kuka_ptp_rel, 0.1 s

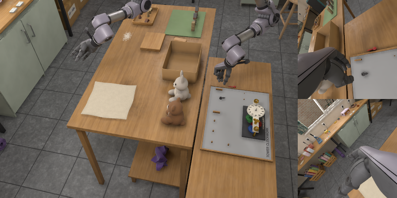R joints 48 -1 53 140 68 -34, 774 -275 354, 87 -8 -49, -31 -86 -40, 96, tips 15 -12 123, 26 105 124, 5 106 125, -16 106 122, -40 102 103. L joints -31 21 122 40 -85 -114, 221 309 133, 33 17 -93, 44 84 31, 24, tips 15 -27 124, 22 -67 125, 5 -67 125, -11 -40 66, -27 -37 60. Torso joints 675. Base. Camera 1312 867 1305, -45 -50 -74, -69 72 -6

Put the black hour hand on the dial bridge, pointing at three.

R: PTP_REL {A1 0.08, A2 -0.01, A3 -0.10, A4 -0.01, A5 -0.03, A6 0.03}
L: PTP_REL {A1 1.17, A2 0.38, A3 -1.68, A4 1.37, A5 -0.54, A6 -0.19}
L: GRIP(24.6)
